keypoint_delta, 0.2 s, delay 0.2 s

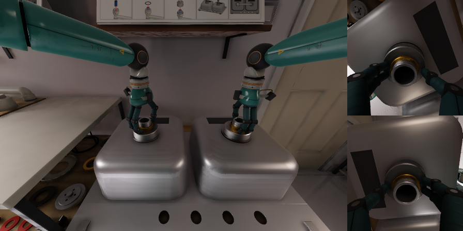R 259 255 381, 1 100 0, -7 0 -100, 67, tips 0 -42 145, 12 42 147, -12 42 147. L -110 254 380, 0 100 0, 55 0 83, 67, tips 0 42 145, 12 -41 147, -12 -42 147. Base. Head 0 30. Camera 267, 0 50 87, 100 0 0

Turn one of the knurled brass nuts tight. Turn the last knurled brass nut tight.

R500499500446501486552500513t500500500i500500500m500499500 L499500500426500516572500485i500500500m500500500 B500500500
